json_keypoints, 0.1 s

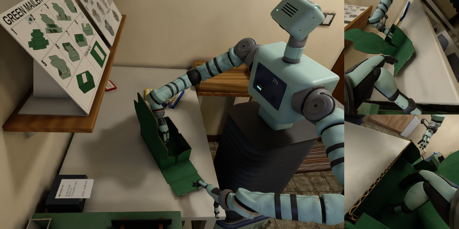R 512 -101 14, 0 0 -100, -7 100 0, 49, tips 12 8 104, 17 69 105, 4 71 105. L 456 272 36, 23 -9 -97, -26 95 -15, 81, tips 13 24 95, 18 -103 95, 4 -110 92. Base. Camera 776 649 824, -29 -72 -64, -95 31 8
{"right": {"points": [511.5, -101.4, 134.3, 514.0, -135.4, 14.2, 509.5, -66.6, 14.4], "thumb": [12.2, 8.1, 104.0], "index": [17.4, 68.7, 104.8], "middle": [3.7, 70.5, 104.5]}, "left": {"points": [429.0, 283.4, 152.4, 443.2, 320.0, 28.4, 469.5, 224.2, 43.9], "thumb": [13.4, 24.4, 95.3], "index": [18.3, -102.7, 95.2], "middle": [3.8, -109.7, 92.0]}, "base": [0.0, 0.0, 0.000]}

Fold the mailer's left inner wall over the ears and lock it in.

{"right": {"points": [511.5, -102.6, 123.0, 513.7, -138.1, 3.0, 508.9, -66.7, 3.1], "thumb": [12.3, 8.1, 104.4], "index": [17.5, 71.7, 105.2], "middle": [3.6, 71.4, 104.9]}, "left": {"points": [431.5, 279.4, 136.7, 442.6, 333.3, 18.7, 469.1, 236.3, 19.8], "thumb": [11.7, 25.6, 95.0], "index": [18.2, -103.9, 94.3], "middle": [3.8, -104.7, 96.0]}, "base": [-0.1, 0.1, 0.000]}
